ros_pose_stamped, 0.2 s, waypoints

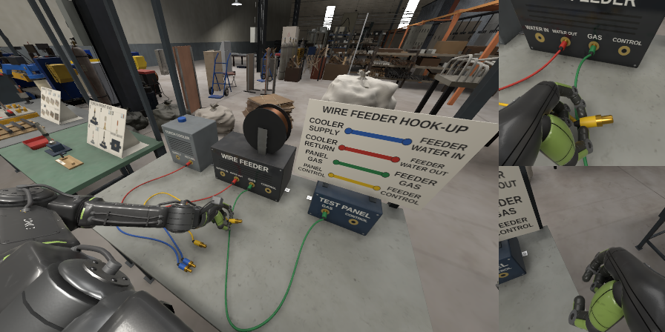R 407 -309 251, 24 44 -87, 70 -70 -16, 12, tips 17 27 106, 17 67 108, 6 43 74, -10 40 66, -21 39 60. L 384 270 59, 21 -52 -83, -84 -53 12, 3, tips 17 -33 107, 24 -57 108, 7 -44 64, -10 -41 58, -21 -40 52. Base. Camera 97 41 599, 70 37 -61, 47 -88 0
right_pose: {position: {x: 0.4074, y: -0.3090, z: 0.2505}, orientation: {x: -0.900, y: -0.352, z: -0.196, w: 0.167}}
right_gripper: {position: 0.0124}
right_thumb: {thumb_x: 0.0170, thumb_y: 0.0275, thumb_z: 0.1064}
right_index: {index_x: 0.0174, index_y: 0.0666, index_z: 0.1078}
right_middle: {middle_x: 0.0064, middle_y: 0.0430, middle_z: 0.0737}
right_ring: {ring_x: -0.0098, ring_y: 0.0402, ring_z: 0.0660}
right_little: {little_x: -0.0215, little_y: 0.0387, little_z: 0.0597}
left_pose: {position: {x: 0.3836, y: 0.2697, z: 0.0594}, orientation: {x: 0.845, y: -0.446, z: 0.226, w: 0.188}}
left_gripper: {position: 0.0026}
left_thumb: {thumb_x: 0.0173, thumb_y: -0.0329, thumb_z: 0.1070}
left_index: {index_x: 0.0238, index_y: -0.0573, index_z: 0.1085}
left_middle: {middle_x: 0.0067, middle_y: -0.0436, middle_z: 0.0644}
left_ring: {ring_x: -0.0097, ring_y: -0.0412, ring_z: 0.0577}
left_little: {little_x: -0.0214, little_y: -0.0404, little_z: 0.0524}
base: {forward: 0.0000, left: 0.0000, turn_left: 0.000}

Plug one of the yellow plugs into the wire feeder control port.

right_pose: {position: {x: 0.4071, y: -0.3083, z: 0.2507}, orientation: {x: -0.900, y: -0.350, z: -0.197, w: 0.168}}
right_gripper: {position: 0.0131}
right_index: {index_x: 0.0169, index_y: 0.0664, index_z: 0.1077}
right_middle: {middle_x: 0.0064, middle_y: 0.0431, middle_z: 0.0738}
right_ring: {ring_x: -0.0099, ring_y: 0.0406, ring_z: 0.0654}
right_little: {little_x: -0.0210, little_y: 0.0389, little_z: 0.0598}
left_pose: {position: {x: 0.4551, y: 0.2349, z: 0.0689}, orientation: {x: 0.910, y: -0.238, z: 0.238, w: 0.243}}
left_gripper: {position: 0.0000}
left_thumb: {thumb_x: 0.0182, thumb_y: -0.0404, thumb_z: 0.1025}
left_index: {index_x: 0.0204, index_y: -0.0485, index_z: 0.1031}
left_middle: {middle_x: 0.0067, middle_y: -0.0453, middle_z: 0.0622}
left_ring: {ring_x: -0.0098, ring_y: -0.0416, ring_z: 0.0568}
left_little: {little_x: -0.0215, little_y: -0.0419, little_z: 0.0507}
base: {forward: 0.0002, left: -0.0008, turn_left: 0.000}
